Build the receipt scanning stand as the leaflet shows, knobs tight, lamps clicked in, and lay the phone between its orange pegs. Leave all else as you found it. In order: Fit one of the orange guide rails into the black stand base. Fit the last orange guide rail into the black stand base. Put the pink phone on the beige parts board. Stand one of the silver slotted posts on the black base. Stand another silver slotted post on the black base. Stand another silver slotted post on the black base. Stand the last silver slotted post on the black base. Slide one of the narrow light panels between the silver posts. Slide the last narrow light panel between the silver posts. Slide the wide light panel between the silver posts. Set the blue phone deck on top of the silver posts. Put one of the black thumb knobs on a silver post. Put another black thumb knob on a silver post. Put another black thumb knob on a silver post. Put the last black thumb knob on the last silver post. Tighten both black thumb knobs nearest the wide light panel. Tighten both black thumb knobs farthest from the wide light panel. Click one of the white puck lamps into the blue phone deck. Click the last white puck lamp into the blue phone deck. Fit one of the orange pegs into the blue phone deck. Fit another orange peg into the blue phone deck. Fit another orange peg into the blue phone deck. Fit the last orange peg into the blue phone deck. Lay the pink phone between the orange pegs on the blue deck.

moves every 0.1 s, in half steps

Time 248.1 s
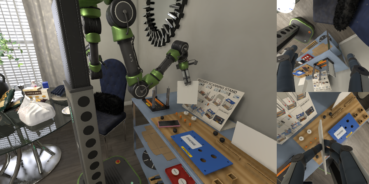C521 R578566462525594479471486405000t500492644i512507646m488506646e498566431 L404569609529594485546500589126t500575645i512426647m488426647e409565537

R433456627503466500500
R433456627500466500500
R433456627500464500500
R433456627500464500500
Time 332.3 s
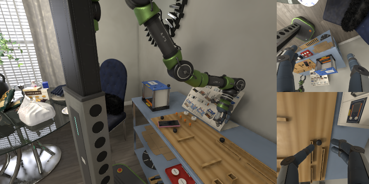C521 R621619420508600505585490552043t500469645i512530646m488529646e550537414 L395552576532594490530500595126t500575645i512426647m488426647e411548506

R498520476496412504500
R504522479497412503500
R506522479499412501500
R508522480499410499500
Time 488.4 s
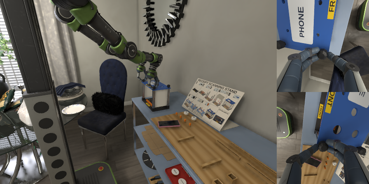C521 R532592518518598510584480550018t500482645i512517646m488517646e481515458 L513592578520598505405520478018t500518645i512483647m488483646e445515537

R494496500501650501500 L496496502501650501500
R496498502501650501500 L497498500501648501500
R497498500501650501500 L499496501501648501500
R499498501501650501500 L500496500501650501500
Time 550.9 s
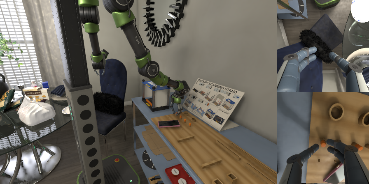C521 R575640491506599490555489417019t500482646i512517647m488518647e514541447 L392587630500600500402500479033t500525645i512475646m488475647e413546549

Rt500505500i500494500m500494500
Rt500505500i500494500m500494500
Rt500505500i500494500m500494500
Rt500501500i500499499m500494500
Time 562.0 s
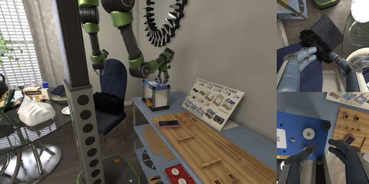C521 R553584524506599491554489417028t500477645i512522647m488522646e501544453 L392587630500600500402500479033t500525645i512475646m488475647e413546549

R544554366499498501500
R548568373
R551580384
R553592394
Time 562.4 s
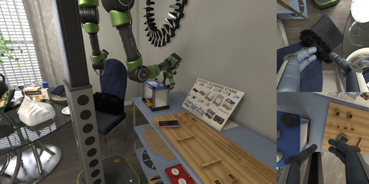C521 R561593504506599490555489417028t500477645i512522647m488522646e498547444 L392587630500600500402500479033t500525645i512475646m488475647e413546549

R555600403
R558608412
R558610417
R558612423
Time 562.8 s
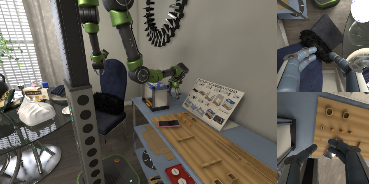C521 R569607492505599490555489417028t500477645i512522647m488522646e500547441 L392587630500600500402500479033t500525645i512475646m488475647e413546549

R554606428
R547596435
R537580449
R523566467
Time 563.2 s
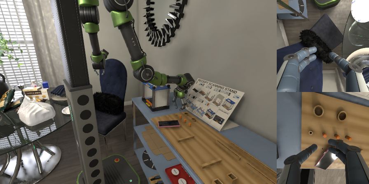C521 R578625480505599490555489417028t500477645i512522647m488522646e507545440 L392586630500600500402500479033t500525645i512475646m488475647e413546549

R512550481
R504534490
R500522494501500499500
R498514496
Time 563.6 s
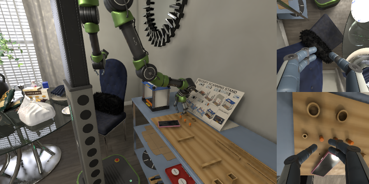C521 R579632478506599490555489417028t500477645i512522647m488522646e510544441 L392586630500600500402500479033t500525645i512475646m488475647e413546549

R500508497
hold
hold
hold
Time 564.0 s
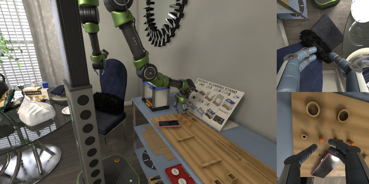C521 R579633478506599490555489417028t500477645i512522647m488522646e510544441 L392587630500600500402500479033t500525645i512475646m488475647e413546549

R499500499
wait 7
R500498500
hold
hold
R500510500
R500520500
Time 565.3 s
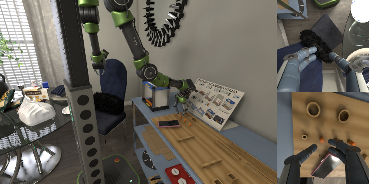C521 R580634478506599490555489417028t500477645i512522647m488522646e511544441 L392586630500600500402500479033t500525645i512475646m488475647e413546549

R500528500
R499528499
R499524499
R497520497
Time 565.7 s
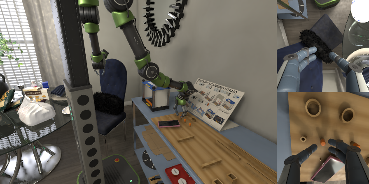C521 R580638478506599490555489417028t500477645i512522647m488522646e513543442 L392587630500600500402500479033t500525645i512475646m488475647e413546549

R499512499
R499508499
hold
hold
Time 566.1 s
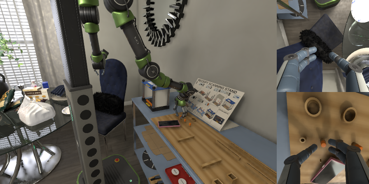C521 R579640478506599490555489417028t500477645i512522647m488522646e514542442 L392586630500600500402500479033t500525645i512475646m488475647e413546549

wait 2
Rt500504500i500495500m500496500
hold
Rt500504500i500495500m500496500
Rt500504500i500495500m500496500
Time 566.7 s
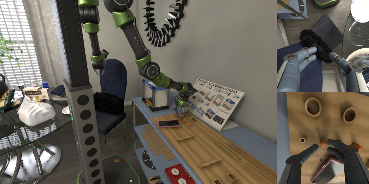C521 R579640478506599490555489417020t500480645i512518647m488518646e514542442 L392587630500600500402500479033t500525645i512475646m488475647e413546549

Rt500504500i500495500m500496500
Rt500504500i500495500m500496500
Rt500504500i500495500m500495500
Rt500504500i500495500m500495500
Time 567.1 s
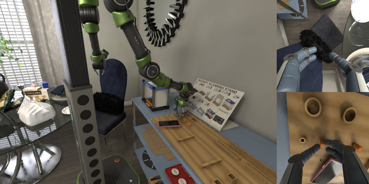C521 R580640478506599490555489417011t500485645i512513647m488513646e514542442 L392586630500600500402500479033t500525645i512475646m488475647e413546549

Rt500504500i500499500m500495500
Rt500499500i500500499m500495500
Rm500495500
Rm500495500
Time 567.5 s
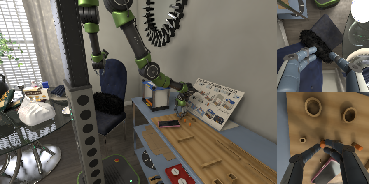C521 R579640478506599490555489417008t500486646i512513647m488508647e514542442 L392587630500600500402500479033t500525645i512475646m488475647e413546549

Rt500505499i500496499m500499499
Rt500509497i500493498m500498498
Rt500506498i500495499m500500499
Ri500494498
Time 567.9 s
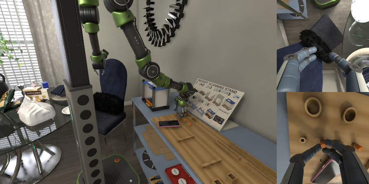C521 R579640478506599490555489417003t500489645i512513647m488505645e514542442 L392586630500600500402500479033t500525645i512476646m488475647e413546549

Rt500503499i500493497
Ri500492497
Rm500499500
hold
Rt500504499
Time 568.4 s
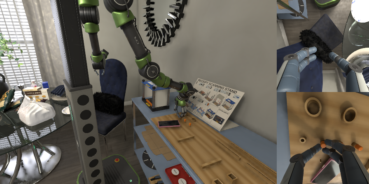C521 R579640478506599490555489417003t500489645i512513647m488504645e514542442 L392586630500600500402500479033t500525645i512475646m488475647e413546549

R497482500
R493452504t500505498i500492497
R482418516m500499499
R467390529i500491497
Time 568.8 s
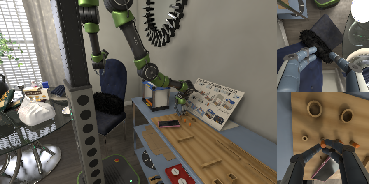C521 R579635479506599491555489417002t500489645i512513647m488504645e510544441 L392586630500600500402500479033t500525645i512475646m488475647e413546549

R455376542t500506498i500490497m500498499
R448368550t500507497i500489496m500498499
R445366556t500508497m500498499
R444366557i500488495m500498499
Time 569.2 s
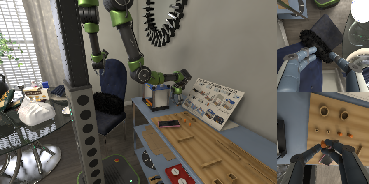C521 R572615487507599491555489417001t500489645i512513647m488502644e501547440 L392587630500600500402500479033t500525645i512475646m488475647e413546549

R445370561
R444372568
R446380578
R446390592
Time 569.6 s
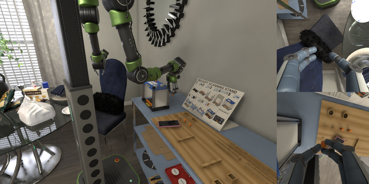C521 R564596497507599490555488417000t500490645i512513647m488501643e497548442 L392587630500600500402500479033t500525645i512475646m488475647e414546549

R450404606
R454418619
R459436629
R463454638
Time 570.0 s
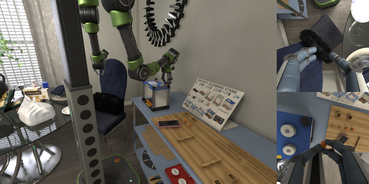C521 R557582514506599490555488417000t500490645i512513647m488501643e500545449 L392587630500600500402500479033t500525645i512476646m488475647e414546549

R466472644
R472484647
R474492648
R476496648
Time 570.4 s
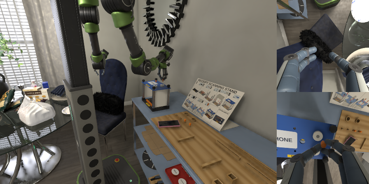C521 R552579537506599490555488417000t500490645i512513647m488501643e505540463 L392587631500600500402500479033t500525645i512475646m488475647e414546549

R479510634503502500500
R482530610
R485546577
R490552543
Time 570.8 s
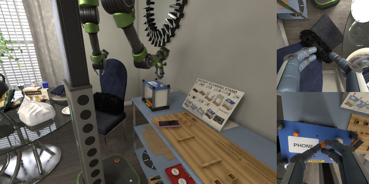C521 R549582556506599490554488417000t500490645i512513647m488501643e508532475 L392587631500600500402500479033t500525645i512475646m488475647e414546549

R496546519t500507498i500487495
R499536504
R499524499
R498516496
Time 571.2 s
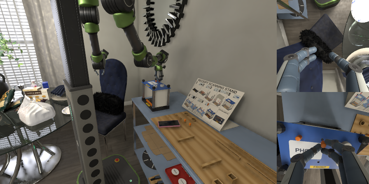C521 R549588559506599490554489417000t500490645i512513647m488501643e508531477 L392587630500600500402500479033t500525645i512475646m488475647e414546549

hold
R500504497
hold
hold
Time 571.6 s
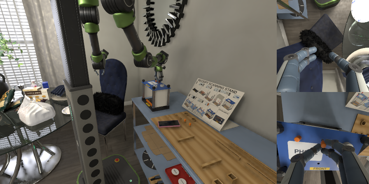C521 R549590559506599491554489417000t500490645i512513647m488501643e508531477 L392587631500600500402500479033t500525645i512475646m488475647e413546549

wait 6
R500496497
R501494499
R501498499i500486494
R500504497
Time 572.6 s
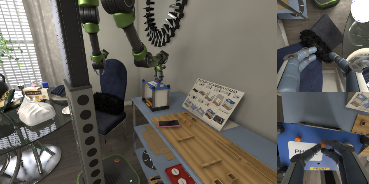C521 R549590559506599491554489417000t500490645i512513647m488501643e508531477 L392587630500600500402500479033t500525645i512475646m488475647e414546549

R500508497
R498510496
R500510497
R500510497
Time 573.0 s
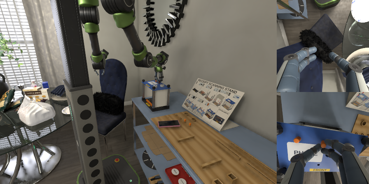C521 R549591559506599491554489417000t500489645i512512647m488501643e508531477 L392587630500600500402500479033t500525645i512475646m488475647e413546549

R500510497
R498512496
R498510496
R498508496
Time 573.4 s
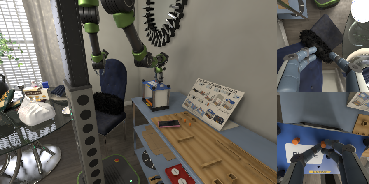C521 R549593559506599491554489416000t500489645i512512647m488501643e508531477 L392587630500600500402500479033t500525645i512475646m488475647e413546549

R500504497
R500502497
hold
hold
Rt500505498i500489496
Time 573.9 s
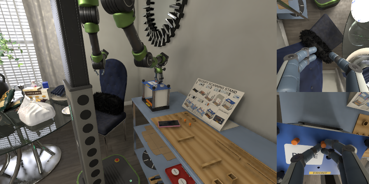C521 R549594559506599491554489417000t500490645i512512647m488501643e508531477 L392587630500600500402500479033t500525645i512475646m488475647e413546549

Rt500502500i500496499
Rt500499500i500501500m500501500
Rt500498500i500502500m500502500
Rt500496500i500502499m500504500
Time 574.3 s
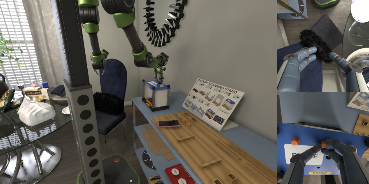C521 R549594559506599491554489417002t500489645i512515648m488502643e508531477 L392587630500600500402500479033t500525645i512475646m488475647e414546549

Rt500495500i500503499m500505500
Rt500487501i500510499m500515502
Rt500485501i500507500m500515503
Rt500486501i500503500m500513503
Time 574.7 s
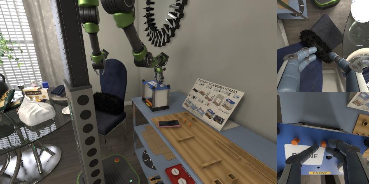C521 R549594559506599491554489416024t500479645i512523647m488516646e508531477 L392587630500600500402500479033t500525645i512475646m488475647e414546549

Rt500489501
hold
R498500496m500502500
hold
R497498497t500497501
Rt500498501
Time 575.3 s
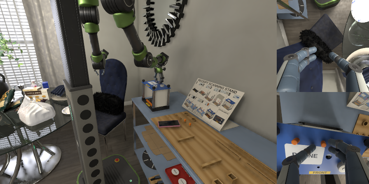C521 R549593559506599491554489416032t500473645i512522647m488521647e508531477 L392587630500600500402500479033t500525645i512475646m488475647e414546549

Rt500499501
Rt500500501
Rt500501501
Rt500501501
Rt500502501
Rt500502500
R500496494
R504468490t500502499
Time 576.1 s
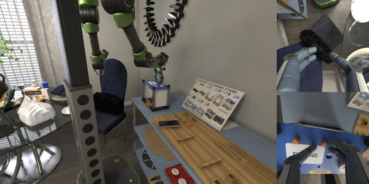C521 R549593559506599491554489416030t500475646i512522647m488522647e508531477 L392587630500600500402500479033t500525645i512475646m488475647e413546549

R508438480
R520426447
R531436408t500501500
R543458376
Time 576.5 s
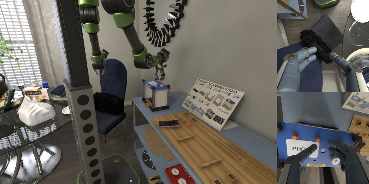C521 R551584554506599491554489416028t500476646i512522647m488522647e508534473 L392587631500600500402500479033t500525645i512475646m488475647e414546549

R551478358
R553492350
R555500348
R553506350
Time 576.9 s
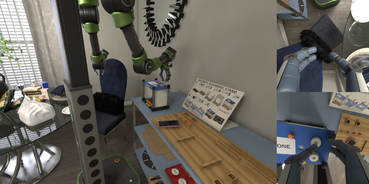C521 R559582532506599491554490416028t500477646i512522647m488522647e507540460 L392586630500600500402500479033t500525645i512475646m488475647e413546549

R553512350497498500500
R552524351
R552536354
R549554360
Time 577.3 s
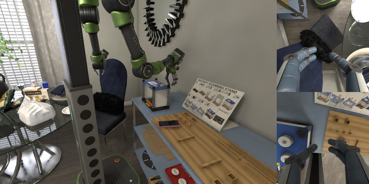C521 R568585509506599491555489417028t500477646i512522647m488522647e505544450 L392587631500600500402500479033t500525645i512475646m488475647e413546549

R548566364
R543584373
R540594381
R536608391
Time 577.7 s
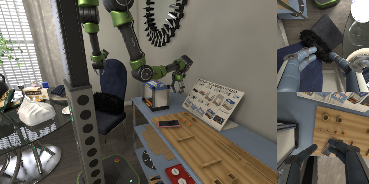C521 R575596490506599491555489417028t500477646i512522647m488522647e504546442 L392586630500600500402500479033t500525645i512475646m488475647e413546549

R535614398
R534620406
R531620408
R528612417
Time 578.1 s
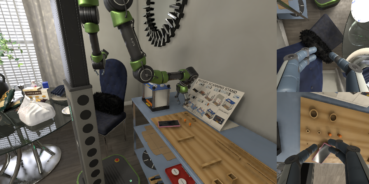C521 R580615475505599490555489417028t500477646i512522647m488522647e506546438 L392586630500600500402500479033t500525645i512475646m488475647e413546549

R523600429
R515580449
R509564467
R505544483
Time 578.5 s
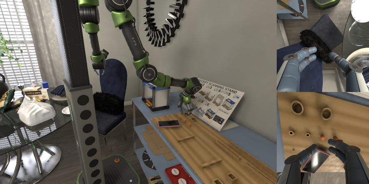C521 R584629466506599490555489417028t500477646i512522647m488522647e510544437 L392586630500600500402500479033t500525645i512475646m488475647e413546549

R500530492
R498520496
hold
R500506497
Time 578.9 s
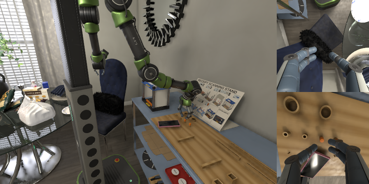C521 R584633465506599490555489417028t500477646i512522647m488522647e512544437 L392586630500600500402500479033t500525645i512475646m488475647e413546549

hold
hold
R499500499
hold
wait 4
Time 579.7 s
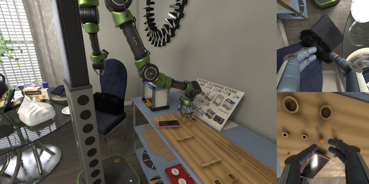C521 R584633465506599490555489417028t500477646i512522647m488522647e512543437 L392586630500600500402500479033t500525645i512475646m488475647e413546549

R499510499
R497520500
R499526501
R499528501
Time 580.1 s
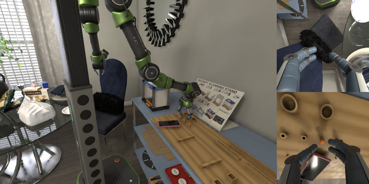C521 R584636465506599490555489417028t500477646i512522647m488522647e513543437 L392586630500600500402500479033t500525645i512475646m488475647e413546549

R499524499
R499520499
R499512499
R499508499
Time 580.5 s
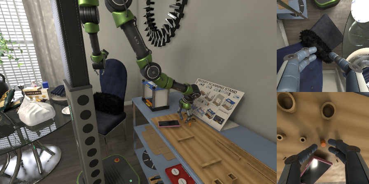C521 R584639465506599490555489417028t500477646i512522647m488522647e516542438 L392586630500600500402500479033t500525645i512475646m488475647e413546549

hold
hold
hold
Rt500505500i500495500m500496500
Rm500495500
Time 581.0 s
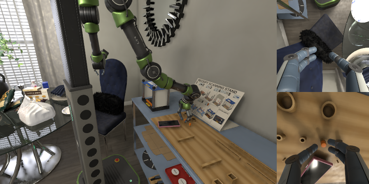C521 R584640465506599490555489417023t500479646i512520647m488520647e516542438 L392586630500600500402500479033t500525645i512475646m488475647e413546549

Rt500506500i500495500m500495500
Rt500506500i500494500m500495500
Rt500505500i500495500m500495500
Rt500506500i500494500m500495500
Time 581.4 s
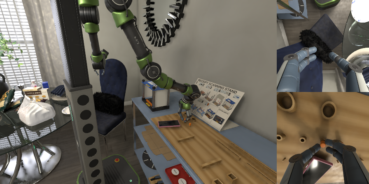C521 R584640465506599490555489417011t500486646i512514647m488514647e516542438 L392586630500600500402500479033t500525645i512476646m488475647e413546549

Rt500506500i500494500m500495500
Rt500501500i500499500m500495500
Rm500495500
Rm500495500
